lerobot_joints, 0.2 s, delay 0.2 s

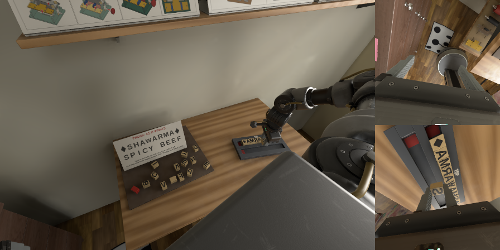R joints 85 87 -126 96 -49 -14 -140, 299 -666 80, 4 -17 -98, 83 -54 13, 29. L joints -59 140 26 128 -42 -5 163, 399 345 204, 0 0 -100, 0 -100 0, 110. Torso joints 849. Base. Head -35 47. Camera 115 -46 745, 56 -39 -73, -57 -82 0
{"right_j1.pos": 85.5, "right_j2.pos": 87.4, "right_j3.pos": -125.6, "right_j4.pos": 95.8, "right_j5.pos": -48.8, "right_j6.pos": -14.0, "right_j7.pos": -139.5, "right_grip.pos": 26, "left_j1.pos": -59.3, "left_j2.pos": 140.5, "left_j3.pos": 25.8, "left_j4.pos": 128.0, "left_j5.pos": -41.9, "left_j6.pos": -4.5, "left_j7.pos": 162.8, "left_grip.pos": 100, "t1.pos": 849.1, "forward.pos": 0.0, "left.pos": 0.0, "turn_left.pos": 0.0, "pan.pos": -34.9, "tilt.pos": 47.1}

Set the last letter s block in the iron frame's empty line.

{"right_j1.pos": 82.7, "right_j2.pos": 89.9, "right_j3.pos": -127.2, "right_j4.pos": 94.4, "right_j5.pos": -41.6, "right_j6.pos": -13.0, "right_j7.pos": -151.7, "right_grip.pos": 17, "left_j1.pos": -59.3, "left_j2.pos": 140.5, "left_j3.pos": 25.8, "left_j4.pos": 128.0, "left_j5.pos": -42.0, "left_j6.pos": -4.6, "left_j7.pos": 162.8, "left_grip.pos": 100, "t1.pos": 849.1, "forward.pos": 0.0, "left.pos": 0.0, "turn_left.pos": 0.0, "pan.pos": -34.9, "tilt.pos": 47.2}
